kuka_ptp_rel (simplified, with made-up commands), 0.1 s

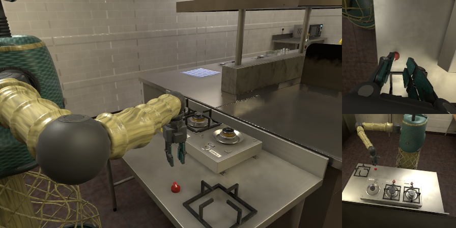R joints 99 70 72 124 -94 -80 -35, 592 -336 959, 1 0 -100, 100 -1 1, 32. Torso joints 707. Base. Camera 326 -1075 1475, 30 87 -38, 94 -33 -3

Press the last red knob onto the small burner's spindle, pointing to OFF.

PTP_REL {A1 -1.28, A2 0.09, A3 -0.79, A4 -0.31, A5 -1.40, A6 1.26, A7 1.47}
GRIP(30.8)
SET_torso({t1 -1.2})
